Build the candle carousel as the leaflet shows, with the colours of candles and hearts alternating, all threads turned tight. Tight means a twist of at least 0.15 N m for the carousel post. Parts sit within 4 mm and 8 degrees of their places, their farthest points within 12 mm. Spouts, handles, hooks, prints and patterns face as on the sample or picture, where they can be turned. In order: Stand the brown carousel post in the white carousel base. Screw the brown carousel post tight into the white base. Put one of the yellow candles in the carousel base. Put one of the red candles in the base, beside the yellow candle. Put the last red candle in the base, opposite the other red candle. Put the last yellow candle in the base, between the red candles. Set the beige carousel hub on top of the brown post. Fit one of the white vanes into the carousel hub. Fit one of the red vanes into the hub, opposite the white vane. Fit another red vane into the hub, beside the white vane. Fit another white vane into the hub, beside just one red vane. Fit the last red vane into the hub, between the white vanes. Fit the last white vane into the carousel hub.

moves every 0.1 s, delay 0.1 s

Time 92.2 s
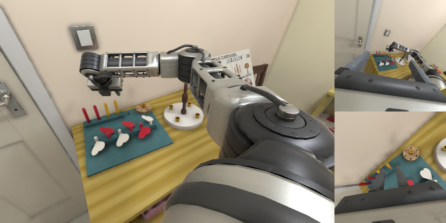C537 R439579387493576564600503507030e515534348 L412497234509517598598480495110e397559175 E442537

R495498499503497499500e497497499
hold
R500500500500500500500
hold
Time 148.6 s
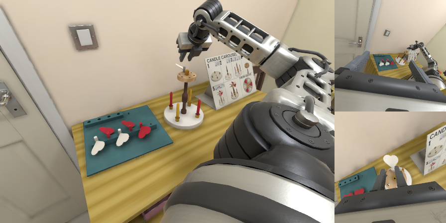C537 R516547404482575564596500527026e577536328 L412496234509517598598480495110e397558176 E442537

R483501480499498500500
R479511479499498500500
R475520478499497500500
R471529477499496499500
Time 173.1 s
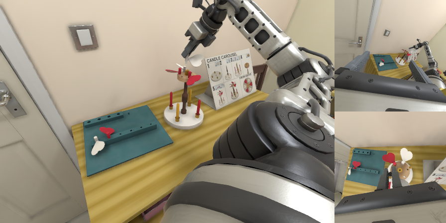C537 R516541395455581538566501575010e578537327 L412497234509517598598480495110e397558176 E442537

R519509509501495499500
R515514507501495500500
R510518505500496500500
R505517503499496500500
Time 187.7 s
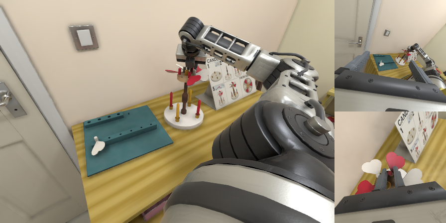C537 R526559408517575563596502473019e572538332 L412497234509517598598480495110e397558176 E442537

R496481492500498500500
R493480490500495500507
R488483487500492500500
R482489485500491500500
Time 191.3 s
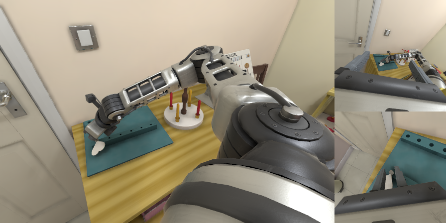C537 R427604348440577523536500593026e526535349 L412497234509517598598480495110e397559175 E442537

R497508501
hold
hold
R500499500500500500474
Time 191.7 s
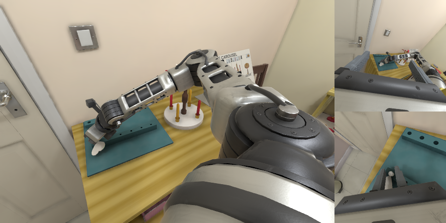C537 R426608348440577523536500593026e524537349 L412497234509517598598480495110e397559175 E442537

hold
R500500500
hold
hold
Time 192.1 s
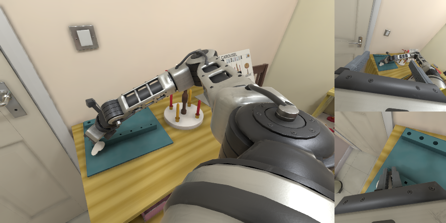C537 R426607348440577523536500593011e524537349 L412497234509517598598480495110e397559175 E442537

hold
R500492500
R500483500e504490501
R500476500e505488501
R502473502500502500500e508489500
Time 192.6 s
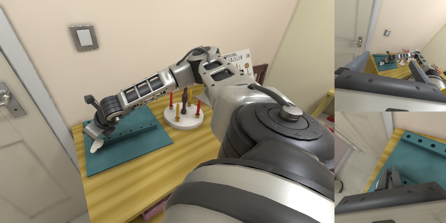C537 R426603348440577523536500593011e524535349 L412497234509517598598480495110e397559175 E442537

R511470507500507500500e512489499
R521470512500512500500
R532472519500517500500
R539472524500519499500
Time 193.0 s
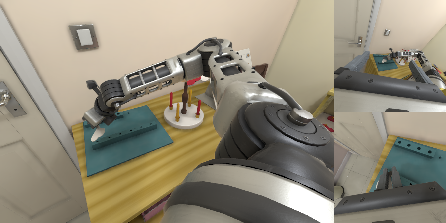C537 R432590352444577531547500588011e530530349 L412496234509517598598480495110e397558175 E442537

R544474526500520499500
R545475527500520500500
R546476527500520499500
R546476526500519499500
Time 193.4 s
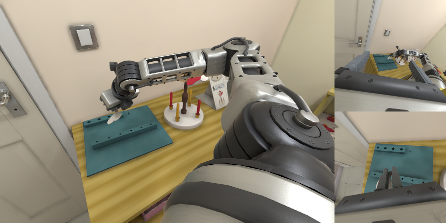C537 R450579363455577545571500571011e545530346 L412496234509517598598480495110e397558175 E442537

R545476526500519499500
R546476526500520499500
R546476526500520499500
R546476525500520500500
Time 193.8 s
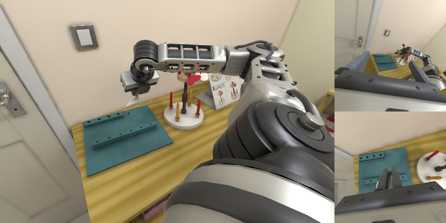C537 R470568374470577556588499548011e557531342 L412497234509517598598480495110e397558175 E442537

R546476525500520499500
R546475525500520499500
R546475525500520499500
R546476525500520499500
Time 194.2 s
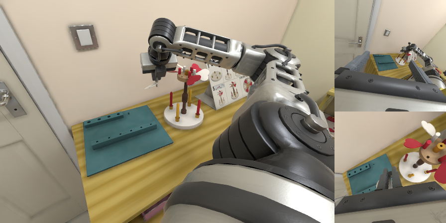C537 R490558384488578562598499521011e564533338 L412497234509517598598480495110e397558175 E442537

R545478523500519499500
R542481521500517500500
R533488517501513500500
R523496512501509499500
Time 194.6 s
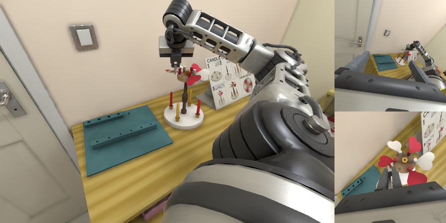C537 R508549394504578562600499495011e567534336 L412497234509517598598480495110e397558175 E442537

R512500506500505499500
hold
hold
hold
hold
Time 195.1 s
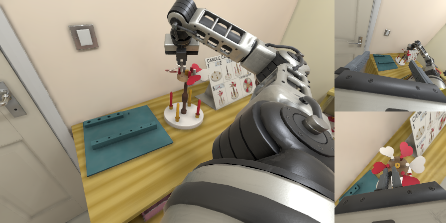C537 R512549396509578562599498488011e568535336 L412497234509517598598480495110e397558175 E442537

R502504501
R503509503501499500500
R503511502
R501510501500499500500
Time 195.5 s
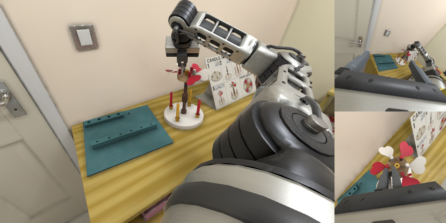C537 R513551397509577563599498489011e569535335 L412497234509517598598480495110e397558175 E442537

R500510500
R500510500
R500510500
R500509500
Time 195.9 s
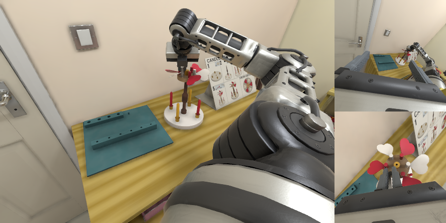C537 R513556397508578563599498490011e571536334 L412497234509517598598480495110e397558175 E442537

hold
hold
hold
R500507500499499500500
R500510501
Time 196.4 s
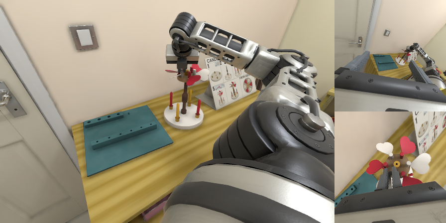C537 R513557397508577563599498490011e571536334 L412497234509517598598480495110e397558176 E442537

R500512501498500500500
R500512500
R501511500497500500500
hold
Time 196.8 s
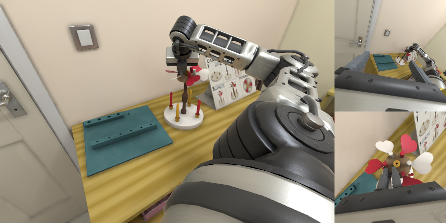C537 R513559397508577563599498490011e572536334 L412497234509517598598480495110e397558176 E442537

hold
R500507500498500500500
R500503500499500500510
R500502500499500500508
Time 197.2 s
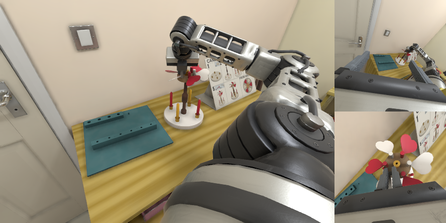C537 R513559397507577563600498490011e572536333 L412497234509517598598480495110e397558176 E442537

hold
hold
R500498500
R500492498
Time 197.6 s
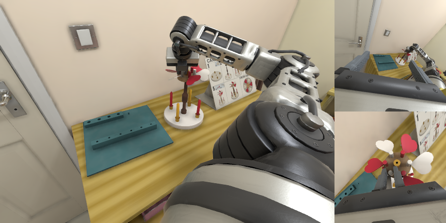C537 R513559397508578563600498490019e572536333 L412496234509517598598480495110e397558175 E442537

R500486496
R502483495
R508483495500500499540
R519482497500500500540
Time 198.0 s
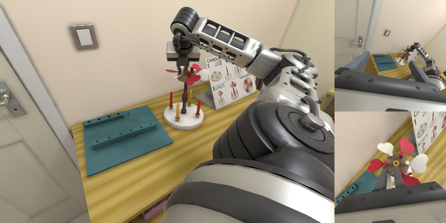C537 R514553395507578563600498490020e572536333 L412496234509517598598480495110e397558175 E442537

R530479499500500500540
R538478500500500500521e514511487
R541478500e512512488
R541479500
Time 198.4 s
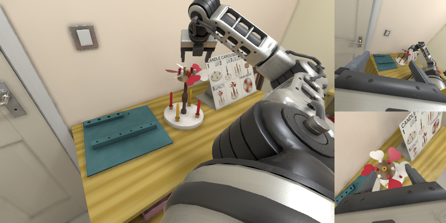C537 R527545395507578563600498491080e576538330 L412497234509517598598480495110e397558175 E442537

R538480500
R530484500501500500500
R520489501
R510495500
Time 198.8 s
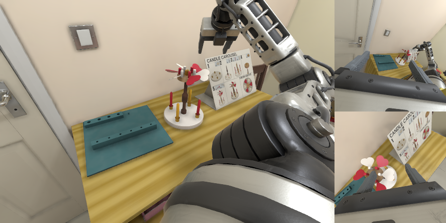C537 R542537395507577563600499491080e580541325 L412497234509517598598480495110e397558175 E442537

R503498500
R500500500
hold
hold
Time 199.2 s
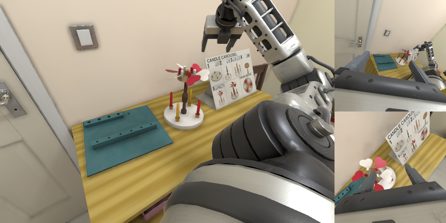C537 R543536395507577563600499491080e580541325 L412497234509517598598480495110e397558175 E442537

hold
hold
hold
hold
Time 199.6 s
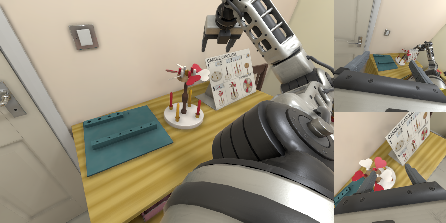C537 R543536395507577563600498491080e580541325 L412497234509517598598480495110e397558175 E442537

hold
hold
hold
hold
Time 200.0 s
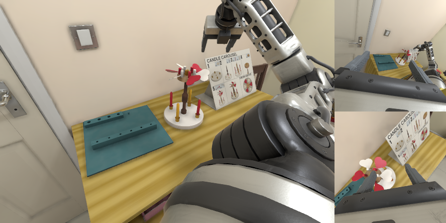C537 R543536395507577563600498491080e580541325 L412497234509517598598480495110e397558175 E442537

done
